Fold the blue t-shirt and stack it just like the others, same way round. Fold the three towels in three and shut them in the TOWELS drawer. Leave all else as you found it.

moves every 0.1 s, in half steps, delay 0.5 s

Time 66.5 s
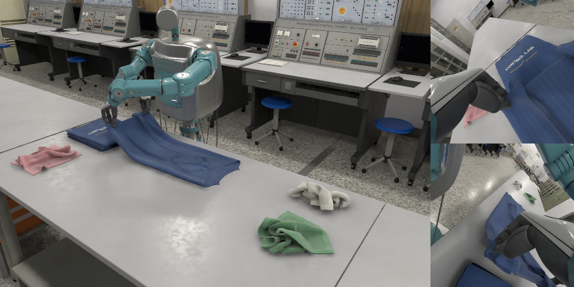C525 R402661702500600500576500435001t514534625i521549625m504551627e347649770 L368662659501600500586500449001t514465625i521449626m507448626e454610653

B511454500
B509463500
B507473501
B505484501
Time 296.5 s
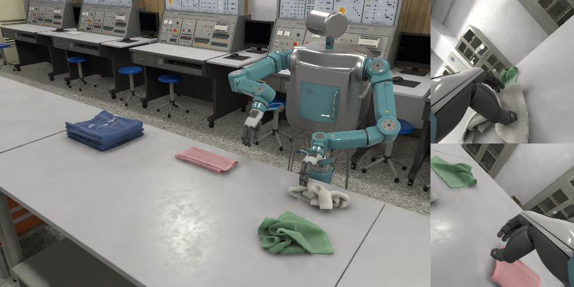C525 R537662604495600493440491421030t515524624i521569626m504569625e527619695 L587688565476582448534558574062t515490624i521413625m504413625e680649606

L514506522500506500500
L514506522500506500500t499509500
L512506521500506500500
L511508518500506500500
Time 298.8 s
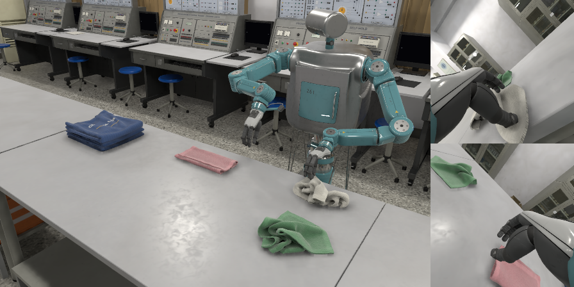C525 R537662604495600493440491421030t515524624i521569626m504569625e527619695 L595687578469582452544557569066t515494625i521413625m504413625e693649607

hold
L500500500t500501500i500503500m500503500
L500498500499502502500t500496501i500505500m500505500
L502496501497502503500m500505500
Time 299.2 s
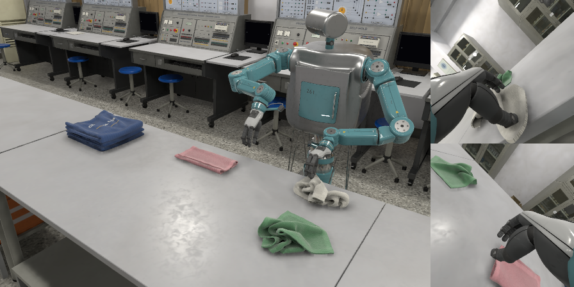C525 R537662604495600493440491421030t515524624i521569626m504569625e527619695 L596687579469582452544557569066t515494624i521413625m504413625e694650607

L503494503495504502500t500495500i500505500m500505500
L503490503t500496500
L503490503497504503500t500496500
L503490503497504503500i500502500m500501500
L506494508495502502500t500492499i500506499m500504499
L508494513494502504500t500499500i500501500m500501500
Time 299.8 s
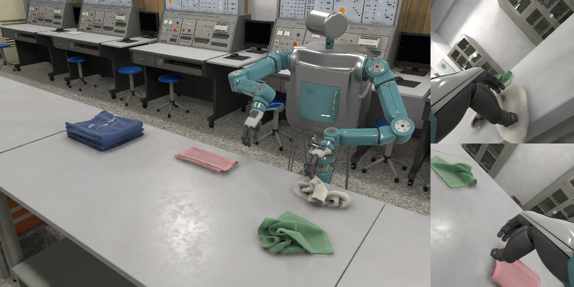C525 R537662604495600493440491421030t515524624i521569626m504569625e527619695 L596687579468581451544559568059t515491624i521417625m504418625e695649607

L517498525492500506500i500499500
L526498536489500507500t500502500
L528502541489500507500t500501500m500499500
L528508541489500507500e520510515
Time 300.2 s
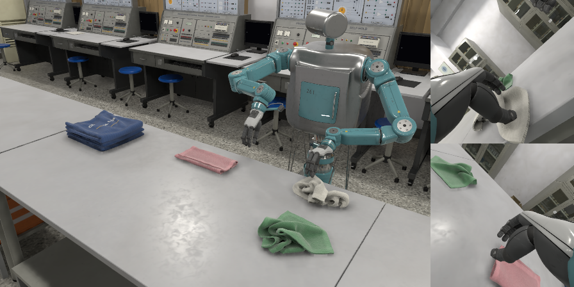C525 R537662604495600493440491421030t515524624i521569626m504569625e527619695 L597684581465579449545562565049t515486624i521422625m504421625e697649608

L527520539489500509500
L522528533489500509500
L514536522491500507500
L506538508492500504500
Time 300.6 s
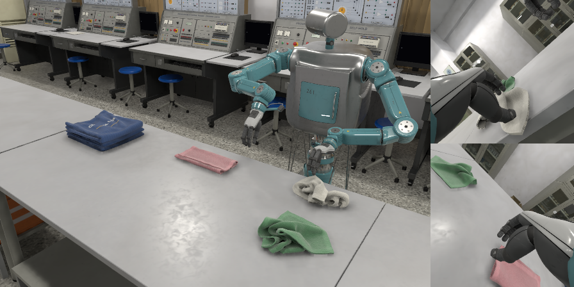C525 R537662604495600493440491421030t515524624i521569626m504569625e527619695 L602684587461573444542568560049t515486624i521421625m504421625e701651611

L500536500495500502500
L496528494
L489520483
L483512475500500500500
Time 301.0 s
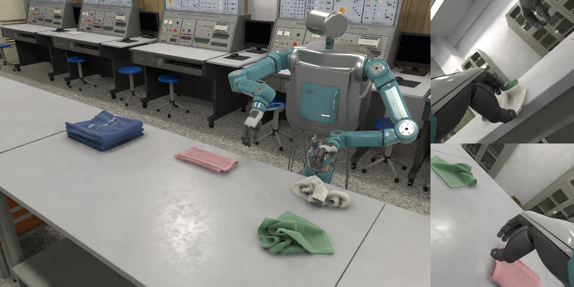C525 R537662604495600493440491421030t515524624i521569626m504569625e527619695 L606689594457566439538575555050t515486624i521421625m504421625e704655615

L480504472
L483498475e483494488
L488494481
L493492489
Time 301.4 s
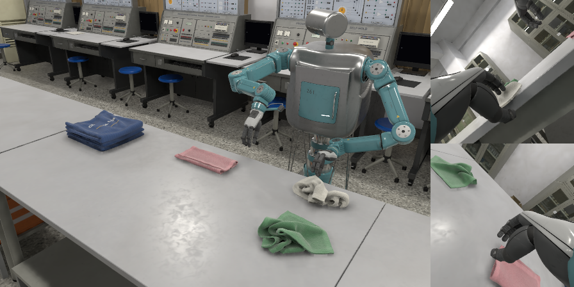C525 R537662604495600493440491421030t515524624i521569626m504569625e527619695 L606695593456564437537576553050t515486624i521421625m504421625e702657617

L498490495
L499488497
L500486500
L500488500
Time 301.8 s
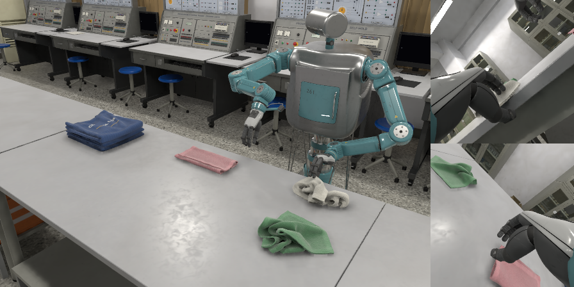C525 R537662604495600493440491421030t515524624i521569626m504569625e527619695 L602695587456564437537577553050t515486624i521421625m504421625e699656615

L500490500
L500490500
L500492500
L500492500
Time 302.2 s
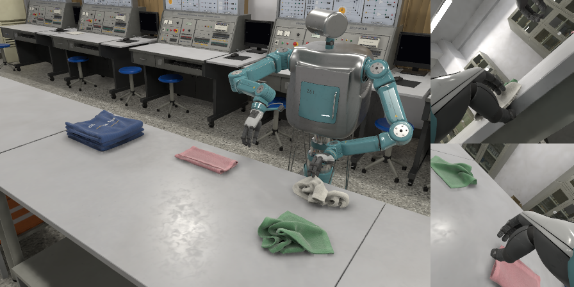C525 R537662604495600493440491421030t515524624i521569626m504569625e527619695 L601693587456564437537576553050t515486624i521421625m504421625e699656614

L500492500
L500494500
L500496500
hold
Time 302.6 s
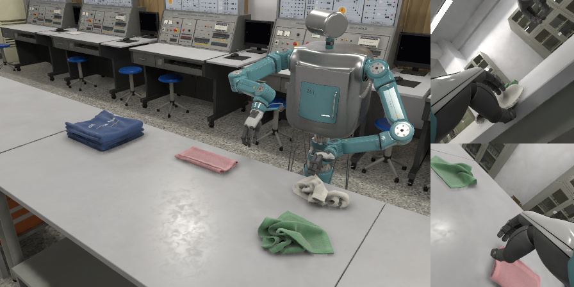C525 R537662604495600493440491421030t515524624i521569626m504569625e527619695 L601691587456564437537576553050t515486624i521421625m504421625e699655614

hold
hold
L501500503t500495500i500505500m500505500
hold
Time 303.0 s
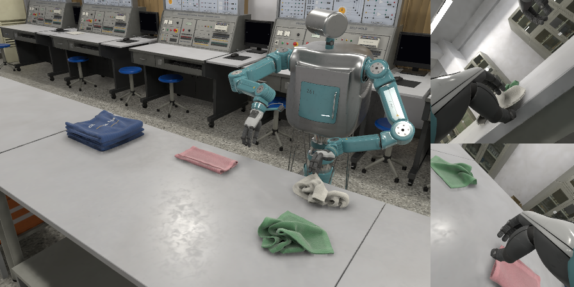C525 R537662604495600493440491421030t515524624i521569626m504569625e527619695 L601689586456564437537576553050t515486624i521421625m504421625e700655614

L501502503t500495500i500505500m500505500
L501502503t500496500i500505500m500505500
L502500505t500496500i500505500m500505500
Li500505500m500505500
L501500503t500496500i500505500m500505500
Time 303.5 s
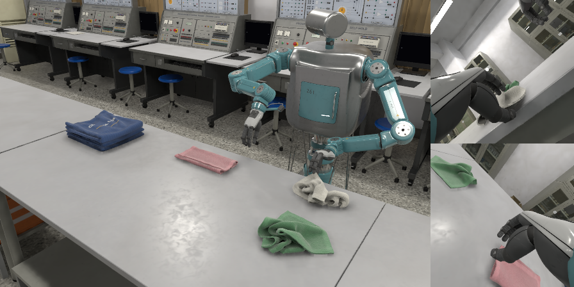C525 R537662604495600493440491421030t515524624i521569626m504569625e527619695 L602689587456564437537577553043t515483624i521424625m504424625e700655614

L501502503t500496500i500505500m500505500
L503500503t500496500i500505500m500505500
L503500503t500496500i500505500m500505500
Lt500496500i500505500m500505500
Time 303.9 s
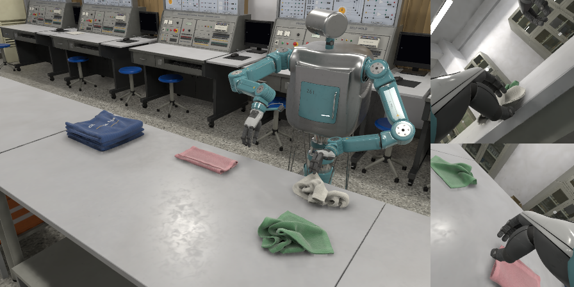C525 R537662604495600493440491421030t515524624i521569626m504569625e527619695 L602689587456564437537577553032t515478624i521431625m504431625e700655614

L501500503t500496500i500505500m500505500
Lt500496500i500505500m500505500
Lt500496500i500505500m500505500
Lt499495500i500505500m500505500
